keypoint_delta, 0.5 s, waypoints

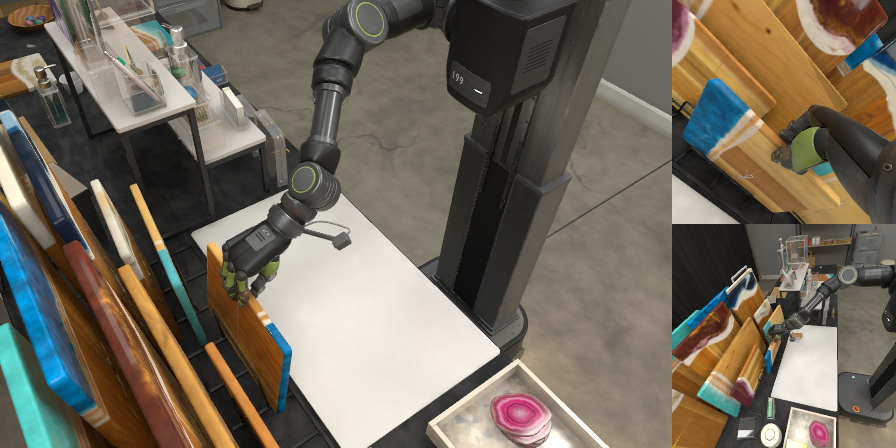R -142 768 568, -22 97 -14, -77 -26 -59, 9, tips 17 36 113, 24 62 112, 7 61 114, -12 60 111, -28 57 99. Camera 961, 1 72 69, 100 -1 0

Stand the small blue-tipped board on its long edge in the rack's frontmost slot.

R475503481490498492504502503t503529485i499489497m499492496r501496499l500501500
